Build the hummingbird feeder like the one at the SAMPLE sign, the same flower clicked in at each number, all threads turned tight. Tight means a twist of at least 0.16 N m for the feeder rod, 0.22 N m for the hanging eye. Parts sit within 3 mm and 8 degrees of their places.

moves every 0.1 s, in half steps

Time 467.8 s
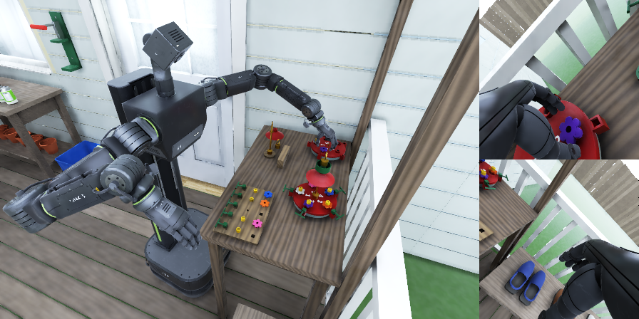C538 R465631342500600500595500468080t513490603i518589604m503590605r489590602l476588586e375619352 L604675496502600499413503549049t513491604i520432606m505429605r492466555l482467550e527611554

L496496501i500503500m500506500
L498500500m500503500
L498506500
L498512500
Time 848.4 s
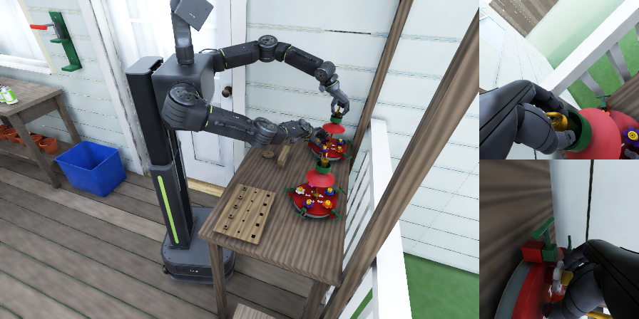C538 R605681512569570483530494595045t508512604i514571605m503569605r490570602l477571592e521624446 L614637507499600501412498547018t514475604i520446605m505444605r492467549l482466544e534579559

L503500503496620499500
L504500501496616499500
L502502500496594499500
L498502500496556499500t496486496m499506498r500499499
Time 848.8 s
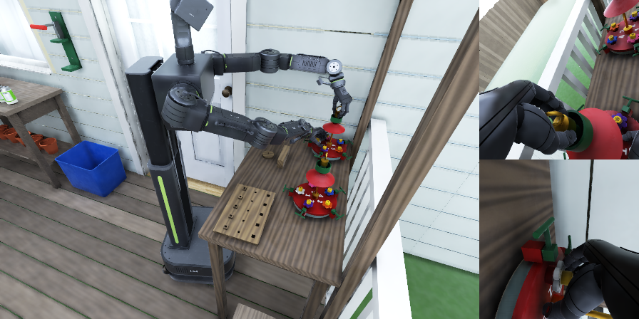C538 R605681512569570483530494595045t508512604i514571605m503569605r490570602l477571592e521624446 L615637508500600501459499591018t516476604i520446605m506445605r492466548l482465543e536591552

hold
hold
hold
Lt495487495m500507497r499499500
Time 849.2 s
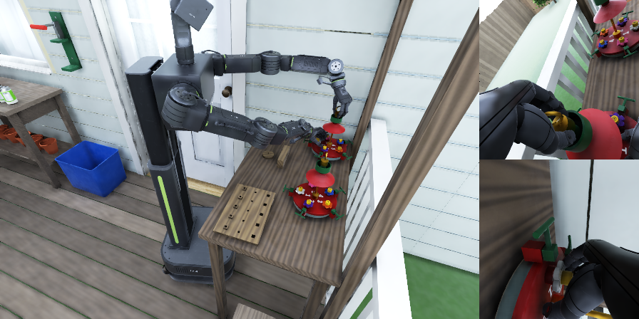C538 R605681512569570483530494595045t508512604i514571605m503569605r490570602l477571592e521624446 L615637508500600500463500593018t515475604i520446605m505445605r492465547l482465543e537592549

L500500500500490500500t497493498i500503499m500504499r500499500
L500498500500476500500t501500500i500500501m500501500r500501500
Re497502505 L500498500500448500500t501500500i500499500m500499500r500501500e487476559
L500498500500414500500t500501500i500498500m500498500
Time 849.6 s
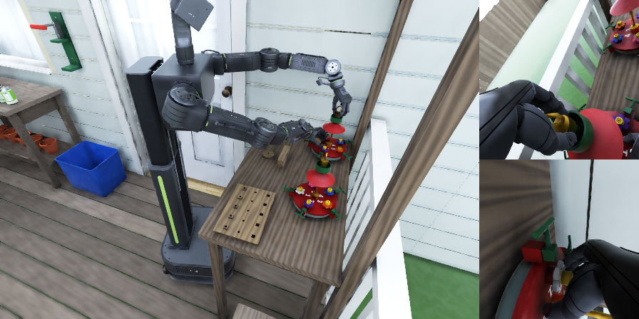C538 R605681512569570483529494595045t508512604i514571605m503569605r490570602l477571592e521624446 L615636508500600501444499583021t515478605i520444606m505444605r492465547l482465543e536591554

L498500500500388500500t500501500i500498500m500498500
L496500499498378500500t500502500i500498500m500497500
L497500497498374500500t500507500i500493500m500494500r500500503l500500501e497422470
L499500496498374500500t499506500m500494500r500501503l501502503
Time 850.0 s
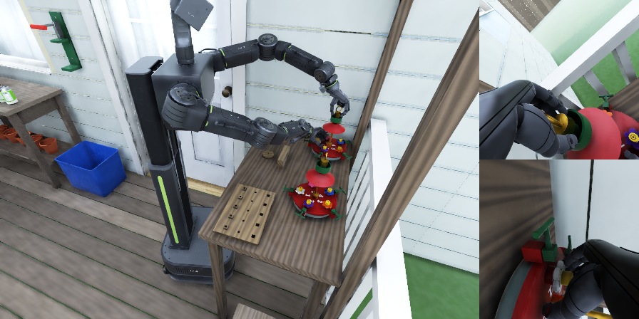C538 R605681512569570483530494595045t508512604i514571605m503569605r490570602l477571592e521624446 L614637508499600500403499523031t514482605i520439606m505439605r492466549l482465544e533578559

L502498499500372498500r500501506l500502504
L502498499500372498500t499502500m501498500l500501502
L502498499502372499500l500500501
L500500498502372499500t499500500r500500502l500500501
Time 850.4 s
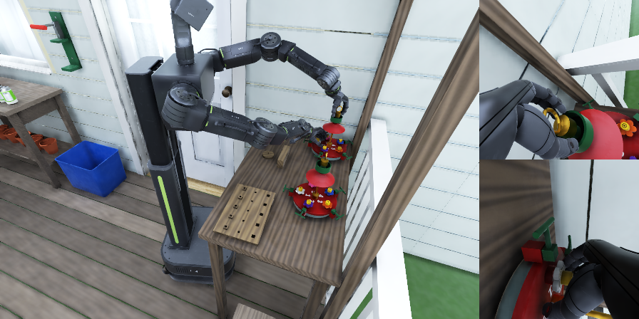C538 R605681512569570483529494595045t508512604i514571605m503569605r490570602l477571592e521624446 L615636508500600499415499447036t513485605i520436605m505436606r492467554l482467547e536574544

L499500498502394500500
L495500497502438500500l500500501
Ll500500501
L496500501502494500500l501500501
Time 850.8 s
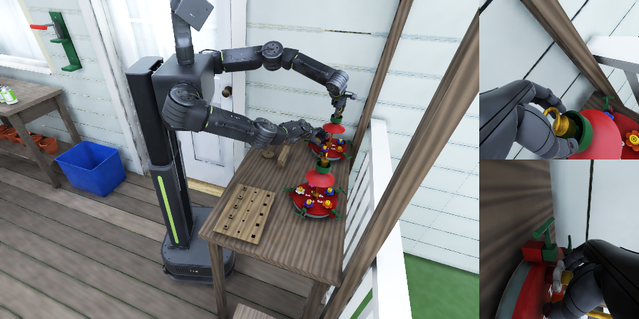C538 R605681512569570483529494595045t508513604i514571605m503569605r490570602l477571592e521624446 L615636508500600499440500420036t513485605i520436605m506436606r492467555l482467548e537579530

Ll501500502
hold
L500502500500498502500t500495500i500506500m500506500l500500501
L500502500500496500500i500511500m500511500
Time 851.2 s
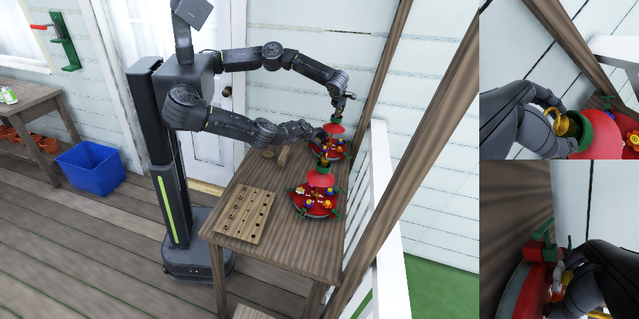C538 R605681512569570483529494595045t508512604i514571605m503569605r490570602l477571592e521624446 L615636508500600500441500419030t513482605i520440606m506439606r492467555l482467550e537580529

L500502500500496500500t500495500i500506500m500506500
L498500500500496500500t500495500i500505500m500505500
L498500500500494500500t500495500
L498500500500494500500t500499500m500501500e498502485
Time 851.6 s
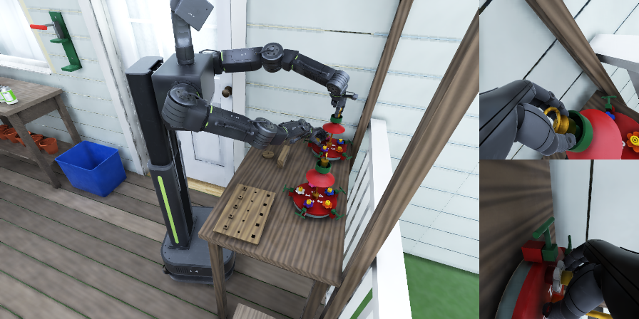C538 R605681512569570483529494595045t508512604i514571605m503569605r490570602l477571592e521624446 L615636508500600500444500417021t513478605i521445606m506445606r492467555l482467550e537580528

L500500500500494500500t500495498i499504498m499504498e497500481
L500500500500494500500t501489497i499506498m499507497r500500498l500500498e496502483
L500500502500504500500t501485496i498508498m500508497e499492496
L498502501500522500500m500507497r500500497l501500498e500480523
